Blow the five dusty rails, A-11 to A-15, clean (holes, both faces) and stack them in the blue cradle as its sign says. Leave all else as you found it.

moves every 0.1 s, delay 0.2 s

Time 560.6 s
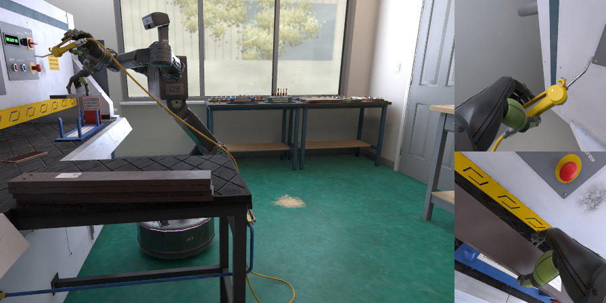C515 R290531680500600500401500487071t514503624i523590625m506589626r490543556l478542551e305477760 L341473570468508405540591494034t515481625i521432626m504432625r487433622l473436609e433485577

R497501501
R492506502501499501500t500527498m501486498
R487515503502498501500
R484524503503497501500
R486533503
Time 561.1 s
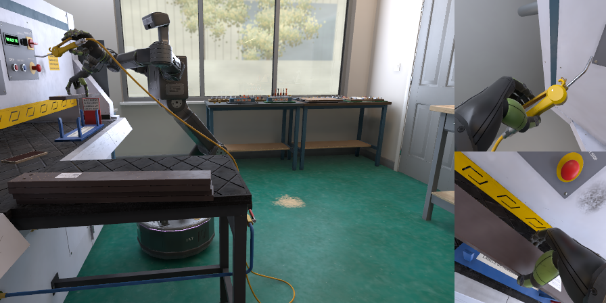C515 R288534680499600501401499486071t513503624i523590625m506589626r490543556l478542551e305479760 L341473570468508405540591494034t515481625i521432626m504432625r487433622l473436609e433485577

R490538504501499501500e496518498
R495537505501499501500e497516497
R499534504e497518498
R501530503e498516496 Li499506498
R501528502e498516496
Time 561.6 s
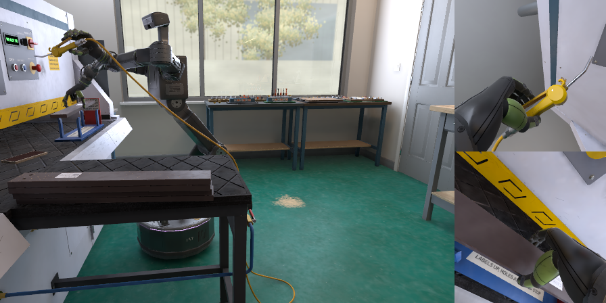C515 R282553681498600505402499482071t512503624i523589625m507589626r490543556l478542551e303489759 L340473570468508405540591494034t515481625i521432626m504432625r487433622l473436609e433485577

R501530501e498517496
R501533501e498519495
R501535502e498520493
R500532502e500518493
R501529504e500515497
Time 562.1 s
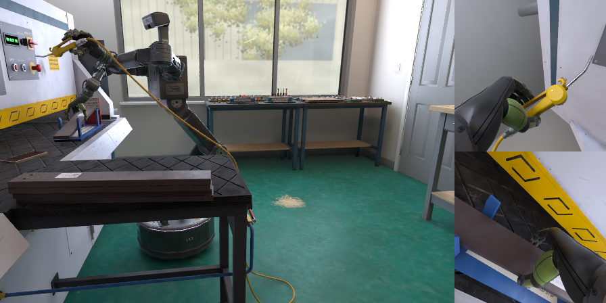C515 R282571682498600505402499483071t513503624i523589625m507589626r490543556l478542551e302498756 L341473570468508405540592494033t515481625i520433626m504432625r487433622l473436609e433484577

R500517503e500509498
R500511505e500506502
R500504506e501504503
R500501507e501503503
R499502506e500499503
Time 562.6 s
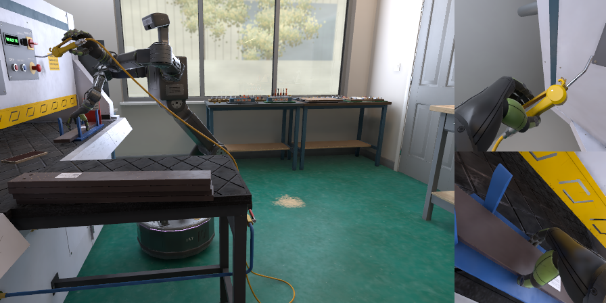C515 R282583683498600504402498482071t514503624i523589625m507589625r490543556l478542551e302504756 L341473570468508405540591494033t514481625i520433626m504432625r487433622l473436609e433485577

hold
Ri501488500m498487498
hold
Lt500487498i500505499
Rt500527498i500489500m499488498
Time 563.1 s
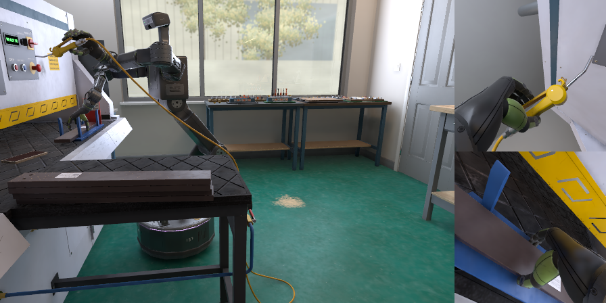C515 R282584684497600504402498482071t514502624i523589625m507588625r490543556l478542551e302503757 L341473570468508405540592494033t514481625i520433626m504432625r487433622l473436609e433485577

R501503503t500520499i500492500m500491499
Rt500507500i500497500m500497500
Rt500499500i500501500m500501500
R501502502t500497500i500503500m500503500
R501501502t500495500i500505500m500505500
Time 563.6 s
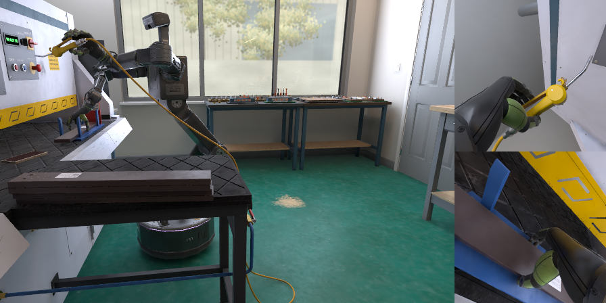C515 R281584684497600504402498483073t514501624i524590625m507589625r490543556l478542551e302504757 L341473570468508405540592494033t515481625i521433626m504432625r487433622l473436609e433485577

Rt500492500i500509500m500510500r500498504l501498502
Rt501495500i500510500m500508500r500499503l500499503
Rt501498500i500505500r500498507l501498506
Rm500501500
R501496501t500501500i500498500r500500504l500500503
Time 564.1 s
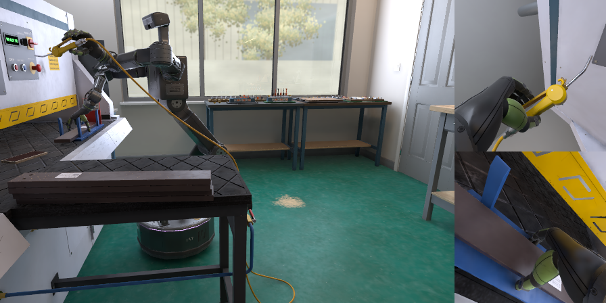C515 R282585685498600504402499482091t514493624i524601625m507599625r490542559l478540554e302504757 L341473570468508405540591494033t515481625i521433626m504432625r487433622l473436609e433485577

R501491501t500498500i500502500m500503500r500500502l500500502
R500483501r500500502l500500502
R500475501
R500465501r500500502e500480506 Le499501500
R501458501e501476506
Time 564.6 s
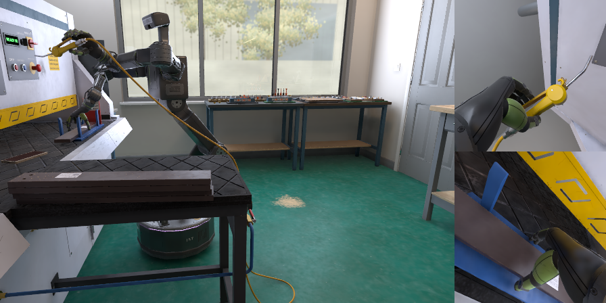C515 R282580685498600504402499483095t515492624i524602625m507602625r490541565l478539559e302501758 L341473570468508405540591494033t515481625i521433626m504432625r487433622l473436609e433485577

R501453502e502474508
R503451504
R506453509500498500500
R510456515499497499500
R515459522499495499500
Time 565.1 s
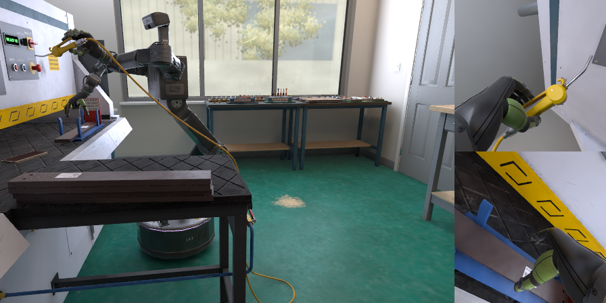C515 R282556685498600504402498482095t515492624i524602625m507602625r490541566l479539559e303488764 L341473570468508405540591494033t515481625i521433626m504432625r487433622l473436609e433485577

R518462527499494499500e512484535
R520464529499493499500e515485537
R521464530499493499500
R521465530499494499500
R521465529499494499500
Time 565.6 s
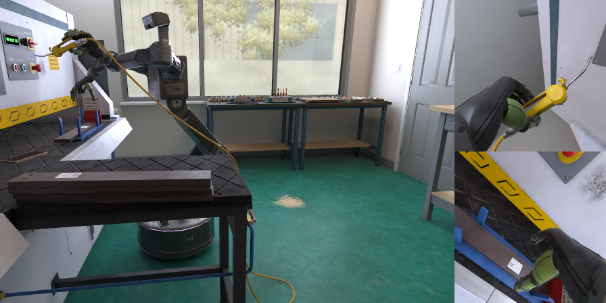C515 R291536698498600502404499472095t515492624i524602625m507602625r490541566l479539559e311480783 L341473570468508405540591494033t515481625i521433626m504432625r487433622l473436609e433485577

R519467527499494499500
R516472523499494499500
R512480516500496499500
R507488510500498499500
R503494505
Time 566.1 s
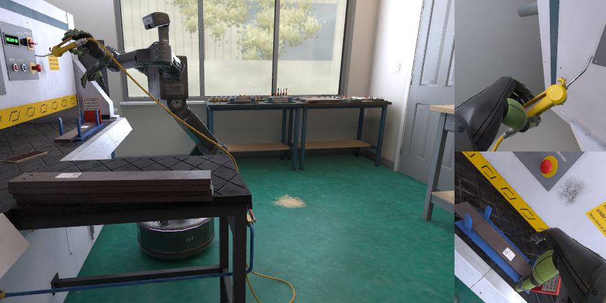C515 R301519712499600499408499462095t515492624i524602625m507602625r490541566l479539559e320480799 L341473570468508405540591494033t515481625i521433626m504432625r487433622l473436609e433485577

hold
hold
hold
hold
B501500504
B503501510
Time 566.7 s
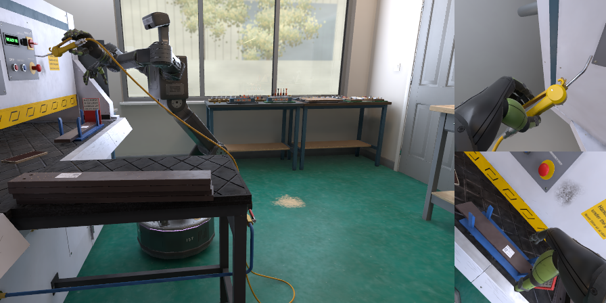C515 R302517713500600500408500461095t515492624i524602625m507602625r490541566l479539559e321480800 L341473570468508405540591494033t515481625i521433626m504432625r487433622l473436609e433485577

B506502517
B509503524
B512504531
B514505537
B516506543
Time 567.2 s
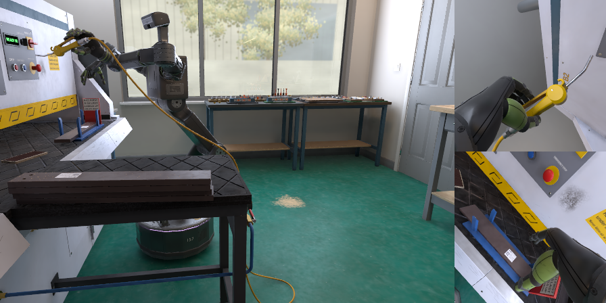C515 R300517705500600499411500455095t515492624i524602625m507602625r490541566l479539559e312480790 L347473564474508404540591496033t515481625i521433626m504432625r487433622l473436609e440485575

B518506550
B519507555
B522508561
B523509565
B525509570
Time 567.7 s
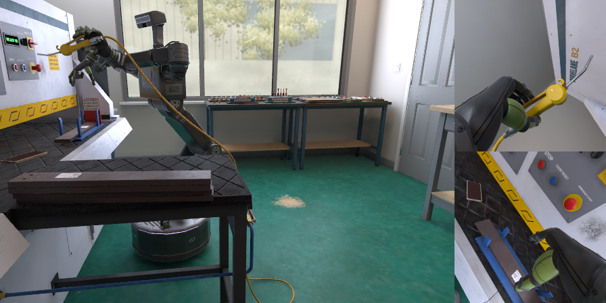C515 R296517676500600500420500440095t515492624i524602625m507602625r490541566l479539559e291480760 L367473546492508401540591504033t515481625i521433626m504432625r487433622l473436609e458485574

B526510573
B528511577
B528511579
B529511582
B530512584
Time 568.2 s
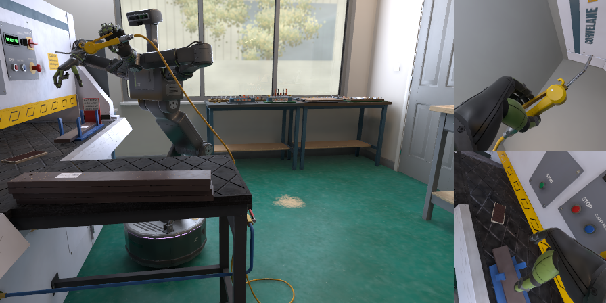C515 R300517633500600500439500421095t515492624i524602625m507602625r490541566l479539559e273480712 L404473527519508402538591515033t515481625i521433626m504432625r487433622l473436609e484485579

B530512585
B530512585
B530512584
B530512584
B530512583
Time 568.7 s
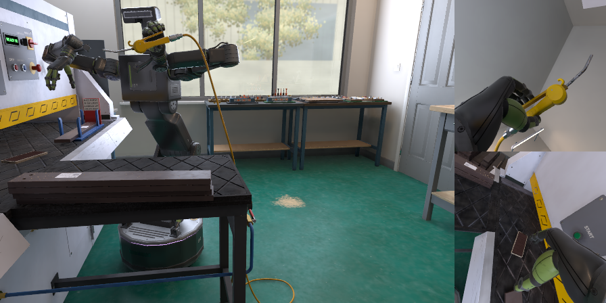C515 R319517587500600500467500406095t515492624i524602625m507602625r490541566l479539559e268480653 L451473518548508413531591526033t515481625i521433626m504432625r487433622l473436609e511485593

B529511581
B528511579
B527510576
B526510573
B524509568
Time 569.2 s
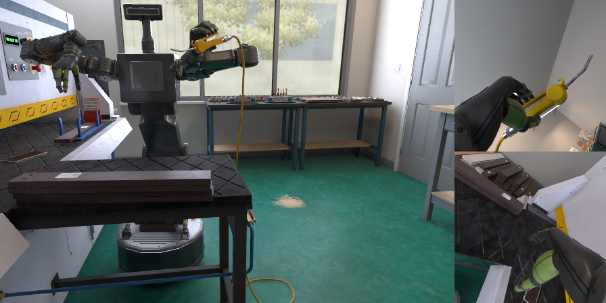C515 R350517549500600500497500400095t515492624i524602625m507602625r490541566l479539559e282480598 L497473524572508432522591534033t515481625i521433626m504432625r487433622l473436609e531485613

B522509563
B521508559
B519507553
B517506548
B515505542
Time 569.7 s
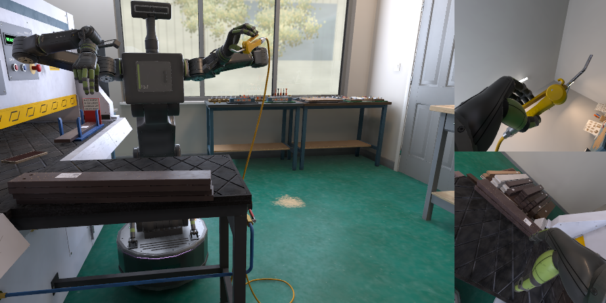C515 R383517528500600500521500402095t515492624i524602625m507602625r490541566l479539559e303480560 L531473539587508451513591538033t515481625i521432626m504432625r487433622l473436609e542485633

B513504535
B510503528
B508503522
B505502515
B503501508
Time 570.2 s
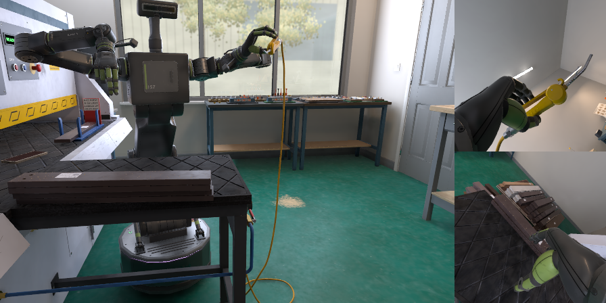C515 R403517519500600500535500406095t515492624i524602625m507602625r490541566l479539559e318480541 L548473550593508463508591540033t515481625i521432626m504432625r487433622l473436609e546485644

hold
hold
hold
hold
Lt498488498m500502499r501500500
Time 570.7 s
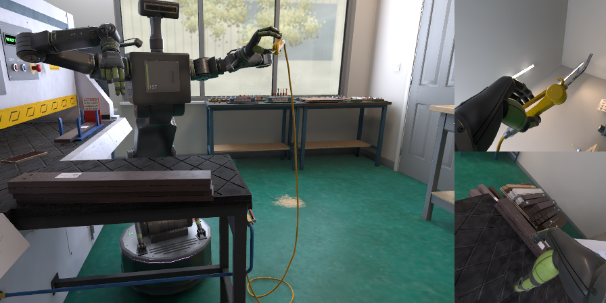C515 R406517519500600500536500407095t515492624i524602625m507602625r490541566l479539559e320480540 L550473552594508465507591540033t515481625i521433626m504432625r487433622l473436609e546485645

hold
hold
hold
hold
hold
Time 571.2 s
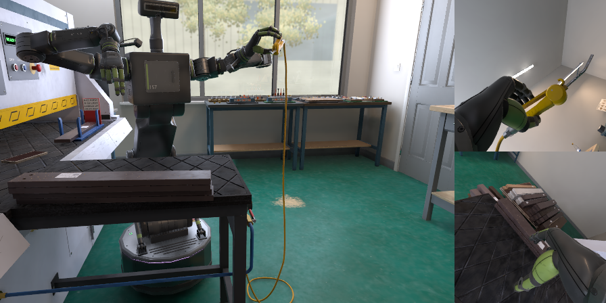C515 R406517518500600500536500407095t515492624i524602625m507602625r490541566l479539559e320480540 L550473552594508465507591540033t514481625i521432626m504432624r488432622l473436609e546485645

hold
hold
hold
hold
hold
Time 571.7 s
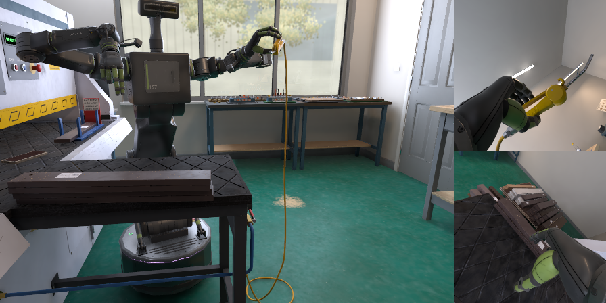C515 R406517519500600500536500407095t515492624i524602625m507602625r490541566l479539559e320480540 L550473552594508465507591540033t514481625i521433626m504432624r488432622l473436609e546485645

hold
hold
hold
hold
Lt500488498r499501500
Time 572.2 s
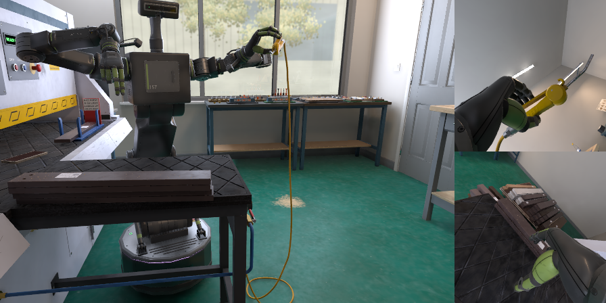C515 R406517519500600500536500407095t515492624i524602625m507602625r490541566l479539559e320480540 L550473552594508465507591540033t514481625i521433626m504432624r488432622l473436609e546485645

hold
hold
hold
hold
hold
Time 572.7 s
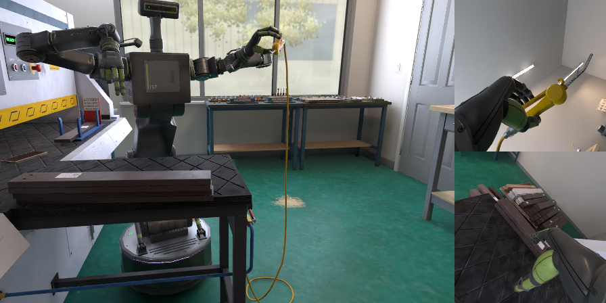C515 R406517519500600500536500407095t515492624i524602625m507602625r490541566l479539559e320480540 L550473552594508465507591540033t515481625i521432626m504432624r487432622l473436609e546485645

hold
hold
hold
hold
hold
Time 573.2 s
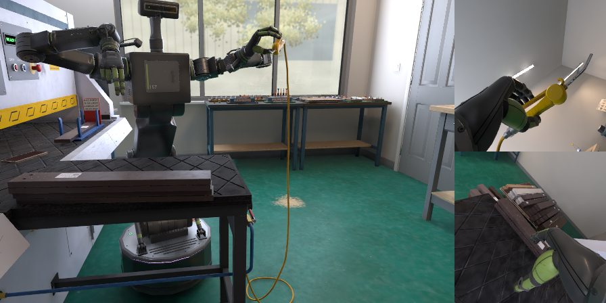C515 R406517519500600500536500407095t515492624i524602625m507602625r490541566l479539559e320480540 L550473552594508465507591540033t515481625i521432626m504432624r487432622l473436609e546485645

hold
hold
hold
hold
hold
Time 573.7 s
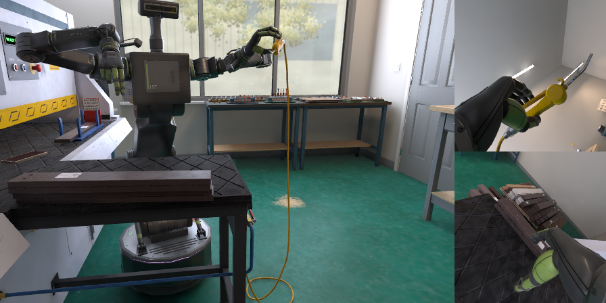C515 R406517519500600500536500407095t515492624i524602625m507602625r490541566l479539559e320480540 L550473552594508465507591540033t515481625i521432626m504432624r487432622l473436609e546485645

hold
hold
hold
hold
hold
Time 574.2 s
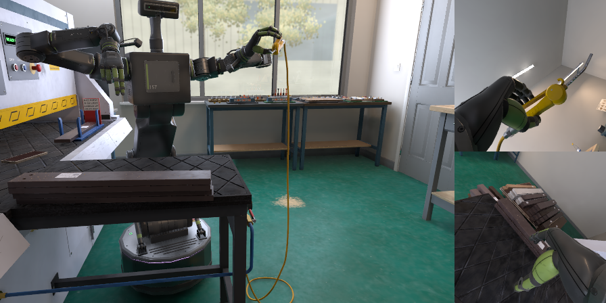C515 R406517519500600500536500407095t515492624i524602625m507602625r490541566l479539559e320480540 L550473552594508465507591540033t515481625i521432626m504432624r487432622l473436609e546485645

hold
hold
hold
hold
hold
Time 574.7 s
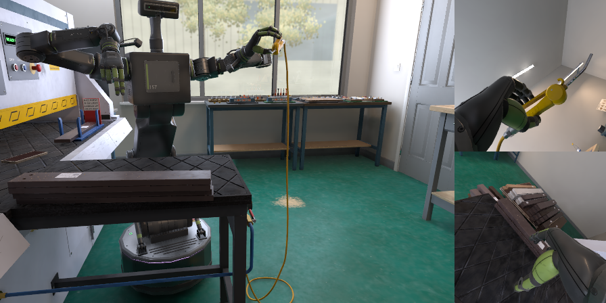C515 R406517519500600500536500407095t515492624i524602625m507602625r490541566l479539559e320480540 L550473552594508465507591540033t515481625i521432626m504432624r487432622l473436609e546485645

hold
R500502496500501500500
R502506490
R505513479500503500500
R507519469500504500500
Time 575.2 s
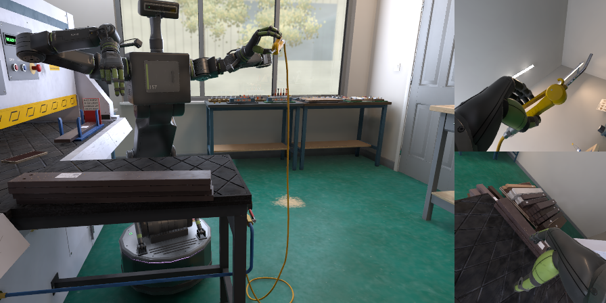C515 R406518516500600500536500407095t515492624i524602625m507602625r490541566l479539559e320481539 L550473552594508465507591540033t515481625i521432626m504432624r487432622l473436609e546485645

R509524461500505500500
R510526457499506500500
R510528454499507500500e519505486
R510528454499507500500e521504486
R511528454499507500500e524507485
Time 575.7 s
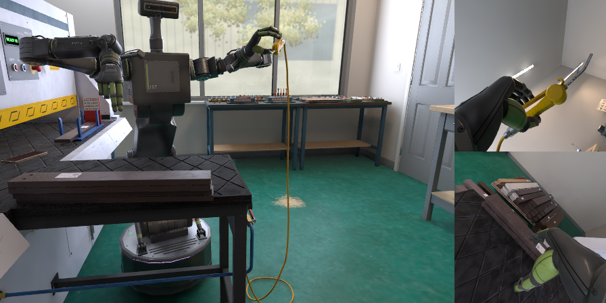C515 R411532495500600501526501403095t515492624i524602625m507602625r490541566l479539559e328484532 L550473552593508465507591540033t515481625i521432626m504432624r487432622l473436609e546485645

R511528455499506499500e527509485
R511528454499506499500
R511527453499507500500
R510527454499507500500
R511527455499506499500
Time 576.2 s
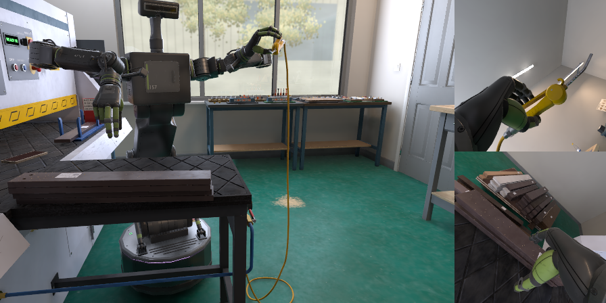C515 R417547470500600501514501401095t515492624i524602625m507602625r490541566l479539559e343489524 L550473552594508465507591540033t515481625i521432626m504432624r487432622l473436609e546485645

R510524459499506499500e536514490
R508520465499505500500e534511493
R505514475499504500500
R503508485
hold
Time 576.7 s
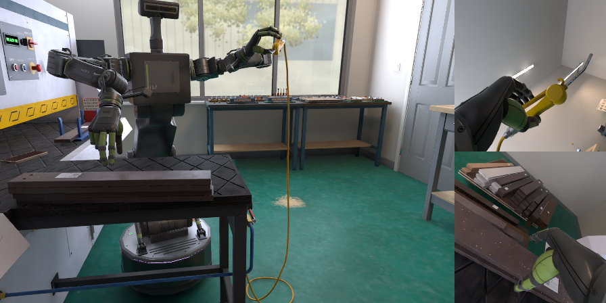C515 R422560449499600501505501400095t515492624i524602625m507602625r490541566l479539559e360496520 L550473552594508465507591540033t515481625i521432626m504432624r487432622l473436609e546485645

R500499499
hold
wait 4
R500499501
hold
hold
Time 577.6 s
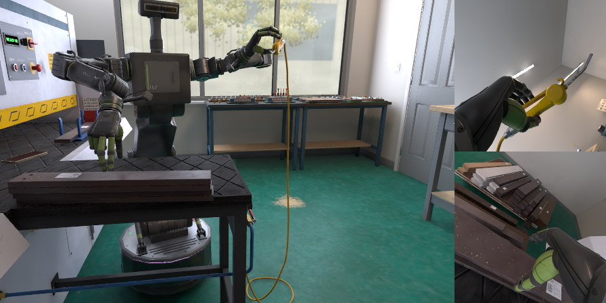C515 R422561447500600500504500400095t515492624i524602625m507602625r490541566l479539559e362497519 L550473552594508465507591540033t515481625i521432626m504432624r487432622l473436609e546485645

hold
R499502501
R499506501
R498513502
R498518503
R497522503 Lt498488498i501505499r501502499
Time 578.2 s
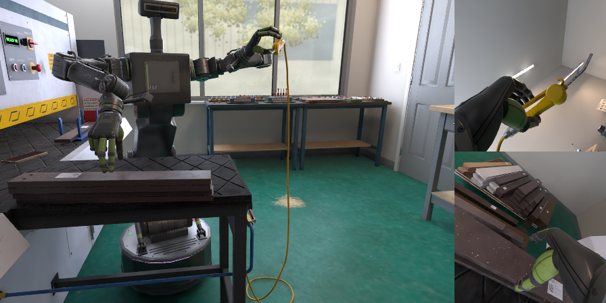C515 R423563447500600500504500400095t515492624i524602625m507602625r490541566l479539559e362499519 L550473552594508465507591540033t515481625i521432626m504432624r487432622l473436609e546485645

R498520502
R499515502
R499508502
R499504501 Lt499488498r500501500
hold
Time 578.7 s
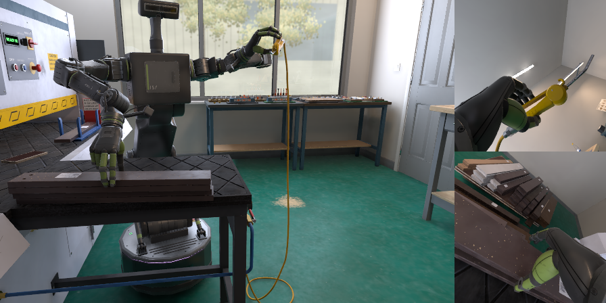C515 R422573448500600500504500400095t515492624i524602625m507602625r490541566l479539559e363503519 L550473552594508465507591540033t515481625i522433626m504432624r488433622l473436609e546485645

hold
R499498501t500507500i500495500m500494500
Rt500514500i500489500m500488500
Rt500513500i500489499m500488500
Rt500505500i500490499m500495500
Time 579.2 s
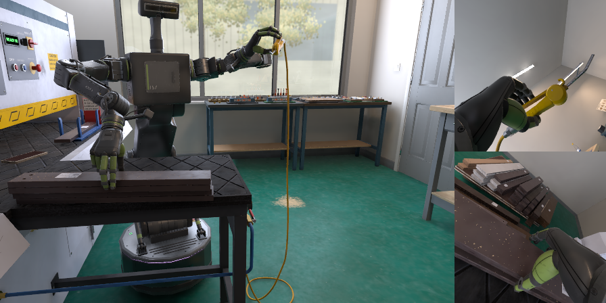C515 R422574448500600500504500400088t515496624i524599626m507599625r490541566l479539559e363504519 L550473552594508465507591540033t515481625i522433626m504432624r488432622l473436609e546485645

Rt500498500i500496500
Rt500514501i500496501m500494500r500500499l500500499
Rt501528499i499491501m499489499r500500497l500500497
Rt502539495i499485500m499484498l501500497
Rt503539494i499482500m499482498r500500497
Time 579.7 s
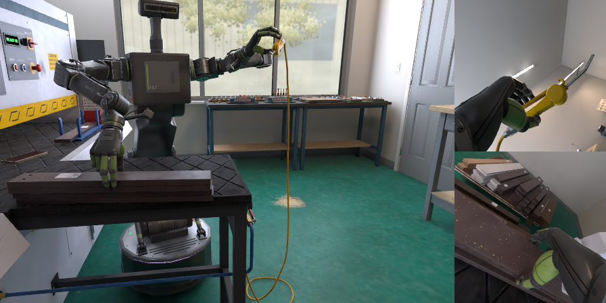C515 R422574448500600500504500400072t515503625i524590625m507590625r490541565l478539558e363504519 L550473552594508465507591540033t515481625i522433626m504432624r488432622l473436609e546485645

Rm500481497r500500497l501501498
Rt502536495m500482498l501501498
Rt502533496i499483500r500500497l500500498
Rt502531496i499484500m499484498r500500497l500500498 Lt500488498i499505499
Rt501529497i499485500l500500498 Lt501484497i499506499m500503500
Rm500485498r500501497l500501498 Lt502474494i499511497m501505499r500502499
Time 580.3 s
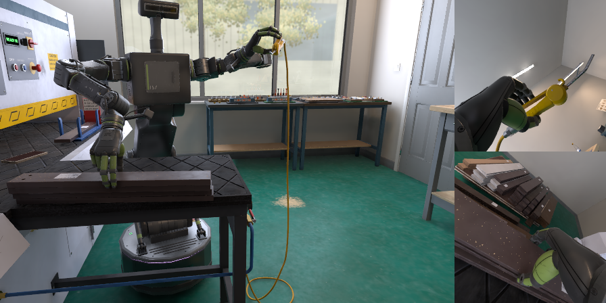C515 R422574448500600500504500400071t515505625i524591626m507591625r490541560l479540554e363504519 L550473552594508465507591540033t515481625i522433626m504432624r488432622l473436609e546485645

Rt501528497i499486500l500501498 Lt503464488i499518494m501509497r500504499
Lt502466488i499519494r500504499
Rr499501499l500501499 Lt503470489i499520494m500510497l500502500
Rt501527497m499486498 Lt506472490r500504499
Rr500501499 Lm500510496
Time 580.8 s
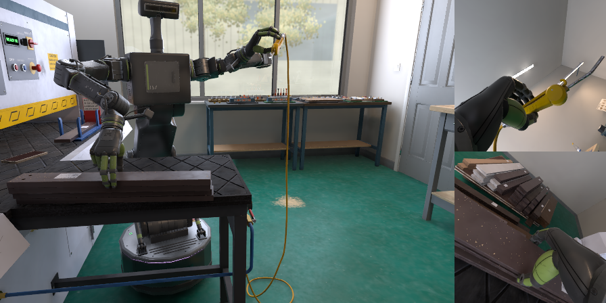C515 R422574448500600500504500400071t515505625i524591626m507591625r490541557l478541551e363504519 L550473553594508466507591540022t512471623i521435625m505434624r488434621l473436609e546485645

Rr500501499 Lt508470489i500517494m500509496
hold
hold
Rt501526498i499487500m500487499
hold
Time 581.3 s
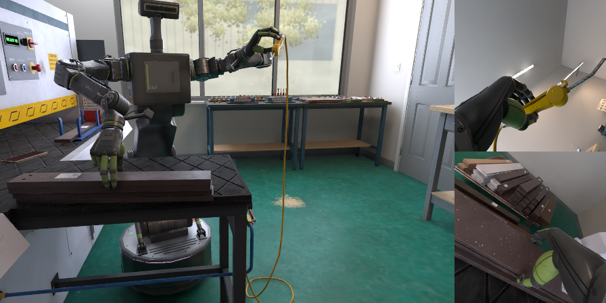C515 R422574448500600500504500400071t515504624i524591626m506591625r490543556l478542551e363504519 L550473552594508466507591540022t513473624i522436626m504436624r487436621l473438609e546485645

Ri499488500
R499495501 L497498500
R498489501 L495498499500501501500t508469488m500508497
R497477500498499502500i499487500e499486499 L490497498500504503500
R496467500496497505500 L484495497500507505500
